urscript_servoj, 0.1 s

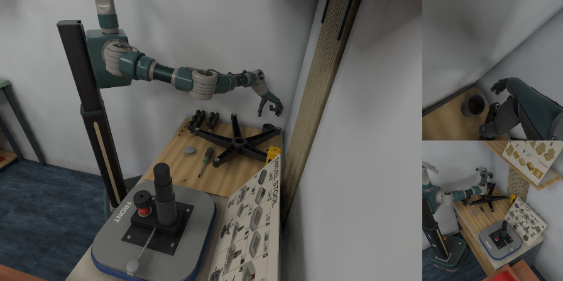R joints 78 39 -85 62 54 -57 46, 735 -286 866, -2 -7 -100, 97 -24 0, 80, tips 15 -1 124, 24 94 126, 6 95 126, -10 40 66, -21 39 59. Torso joints 666. Base. Camera 31 -1149 1429, 33 75 -57, 92 -39 2
servoj([1.3530, 0.6832, -1.4881, 1.0813, 0.9394, -0.9907, 0.8042])
rq_move(42)
set_thumb([0.015, -0.001, 0.124])
set_index([0.024, 0.094, 0.126])
set_middle([0.006, 0.095, 0.126])
set_ring([-0.010, 0.040, 0.066])
set_little([-0.021, 0.039, 0.059])
set_torso([0.666])
set_base([0.000, 0.000, 0.0000])

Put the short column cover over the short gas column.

servoj([1.3091, 0.5997, -1.4896, 0.9393, 0.9247, -0.9227, 0.7644])
set_thumb([0.015, 0.000, 0.124])
set_index([0.024, 0.094, 0.125])
set_ring([-0.010, 0.041, 0.066])
set_little([-0.021, 0.039, 0.058])
set_base([0.000, 0.000, -0.0006])
